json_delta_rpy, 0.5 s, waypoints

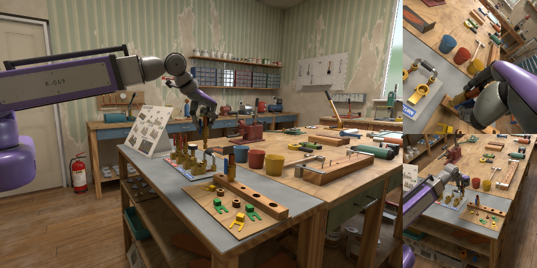R 630 -206 222, 0 -2 -100, 99 -16 1, 27, tips 15 27 122, 24 69 123, 6 69 123, -8 28 65, -17 31 57. Base. Camera 167 -767 323, 62 77 -18, 78 -63 0

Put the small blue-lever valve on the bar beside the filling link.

{"arm": {"position": {"x": 51.1, "y": 125.0, "z": -48.3}, "rotation": {"roll": -0.3, "pitch": 0.0, "yaw": 0.0}, "grip": 0.14, "thumb": {"thumb_x": 2.1, "thumb_y": 19.3, "thumb_z": -6.9}, "index": {"index_x": -1.8, "index_y": -12.4, "index_z": -2.7}, "middle": {"middle_x": 0.0, "middle_y": -10.1, "middle_z": -4.2}, "ring": {"ring_x": -0.2, "ring_y": 0.1, "ring_z": -0.8}, "little": {"little_x": 0.5, "little_y": -0.3, "little_z": 1.2}}, "base": {"forward": -0.1, "left": 0.0, "turn_left": 0.0}}
